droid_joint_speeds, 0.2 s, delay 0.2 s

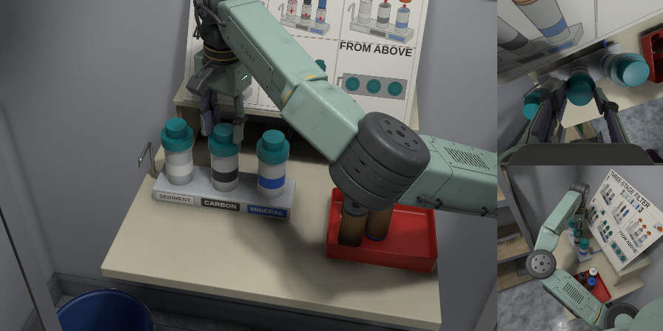R joints -53 116 81 87 64 100 -117, 745 39 169, 0 0 -100, -98 21 0, 47. Torso joints 558. Base. Camera 398 799 791, 28 -71 -65, -93 -38 1

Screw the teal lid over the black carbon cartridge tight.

[-0.01, 0.00, -0.01, 0.02, 0.01, 0.00, -0.18, 0.94, -0.001, 0.000, 0.000, 0.00]
